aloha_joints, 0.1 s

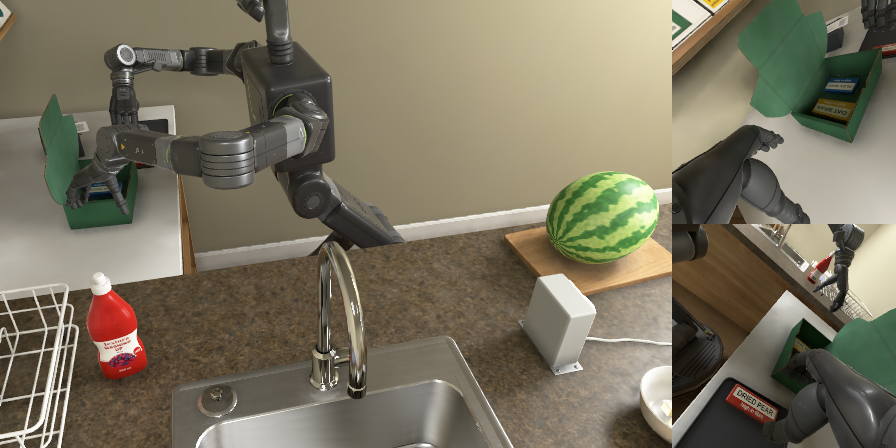R joints 47 67 -33 108 106 -83 -48, 397 -286 952, 0 0 -100, 16 99 0, 71, tips 15 4 124, 21 89 125, 4 90 125, -13 90 121, -27 91 108. L joints 115 48 -113 108 88 -45 23, 501 138 984, 0 0 -100, -77 64 0, 96, tips 15 12 123, 21 -105 124, 4 -107 126, -12 -107 121, -28 -104 103. Torso joints 271. Base. Camera 391 1363 1740, -30 -75 -59, -93 36 2
[2.007, 0.838, -1.965, 1.884, 1.537, -0.782, 0.406, 1.00, 0.015, 0.012, 0.123, 0.021, -0.105, 0.124, 0.004, -0.107, 0.126, -0.012, -0.107, 0.121, -0.028, -0.104, 0.103, 0.826, 1.170, -0.575, 1.880, 1.849, -1.443, -0.841, 0.73, 0.015, 0.004, 0.124, 0.021, 0.089, 0.125, 0.004, 0.090, 0.125, -0.013, 0.090, 0.121, -0.027, 0.091, 0.108, 0.271, 0.000, 0.000, 0.000]

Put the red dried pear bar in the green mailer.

[2.007, 0.837, -1.965, 1.884, 1.537, -0.782, 0.407, 1.00, 0.015, 0.012, 0.123, 0.021, -0.105, 0.124, 0.004, -0.107, 0.126, -0.012, -0.107, 0.121, -0.028, -0.103, 0.103, 0.774, 1.177, -0.581, 1.872, 1.839, -1.407, -0.889, 0.65, 0.015, 0.009, 0.124, 0.021, 0.084, 0.125, 0.004, 0.085, 0.125, -0.013, 0.084, 0.121, -0.027, 0.082, 0.109, 0.271, 0.000, 0.000, 0.000]
